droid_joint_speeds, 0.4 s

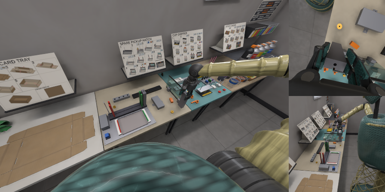R joints 144 67 20 122 97 65 -63, 578 -433 186, 0 0 -100, 97 25 0, 49. Torso joints 774. Base. Head -11 48. Camera 127 -16 761, 65 -13 -75, -19 -98 0

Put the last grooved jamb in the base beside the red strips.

[0.08, 0.01, 0.01, 0.02, 0.05, 0.07, 0.00, 0.66, 0.000, 0.000, 0.000, 0.000, 0.00, 0.00]
